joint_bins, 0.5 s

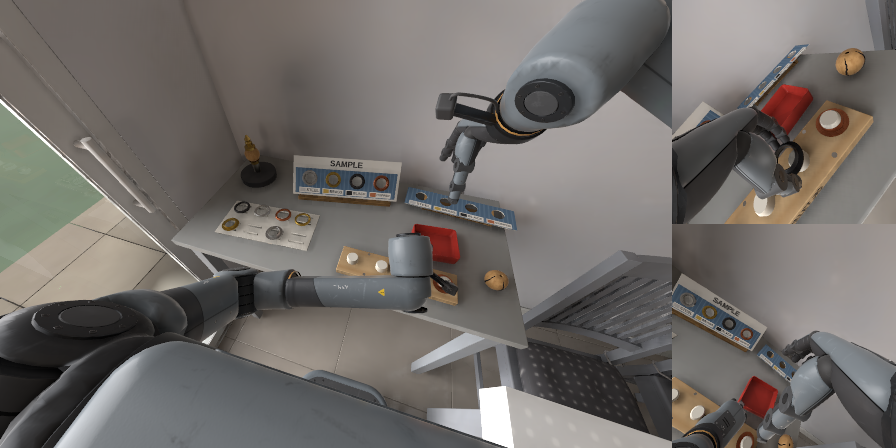R joints 73 66 -40 116 -110 95 -120, 495 -99 336, 0 0 -100, 100 0 0, 96, tips 17 -13 122, 29 106 123, 6 107 125, -18 107 121. L joints 32 16 -65 111 5 -87 59, 454 -101 55, -1 1 -100, -94 33 1, 49, tips 17 -13 123, 26 -79 125, 6 -78 124, -13 -41 59. Torso joints 697. Base. Camera 124 19 596, 61 17 -78, 26 -96 0

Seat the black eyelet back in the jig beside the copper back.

127 129 128 128 128 127 128 255 128 128 128 128 128 128 128 128 128 128 128 128 130 124 126 123 127 128 130 90 128 128 128 128 128 128 128 128 128 128 128 128 128 128 128 128
